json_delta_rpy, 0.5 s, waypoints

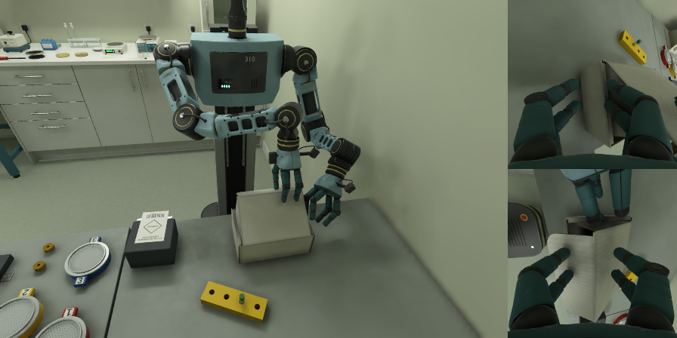R 498 101 963, 24 1 -97, 97 5 24, 59, tips 19 -38 131, 19 37 131, -19 37 131, -19 -38 131. L 544 191 890, 54 -48 -69, -6 -84 54, 36, tips 18 26 131, 19 -26 131, -19 -26 131, -19 26 131. Base. Camera 1041 -94 1469, -78 14 -60, 15 99 4

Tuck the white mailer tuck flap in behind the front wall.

{"right": {"position": {"x": 11.4, "y": 5.8, "z": -6.2}, "rotation": {"roll": 0.0, "pitch": 0.6, "yaw": 0.5}, "grip": 0.51, "thumb": {"thumb_x": 0.5, "thumb_y": 2.7, "thumb_z": 0.0}, "index": {"index_x": 0.0, "index_y": 0.3, "index_z": 0.0}, "middle": {"middle_x": 0.0, "middle_y": 0.3, "middle_z": 0.0}, "ring": {"ring_x": 0.0, "ring_y": 0.2, "ring_z": 0.9}}, "left": {"position": {"x": 0.3, "y": 0.6, "z": -7.8}, "rotation": {"roll": 1.2, "pitch": 0.2, "yaw": -0.1}, "thumb": {"thumb_x": 0.0, "thumb_y": 0.2, "thumb_z": 0.0}, "index": {"index_x": 0.0, "index_y": -0.1, "index_z": 0.6}, "middle": {"middle_x": 0.0, "middle_y": 0.0, "middle_z": 0.3}, "ring": {"ring_x": 0.0, "ring_y": -17.0, "ring_z": -3.0}}}
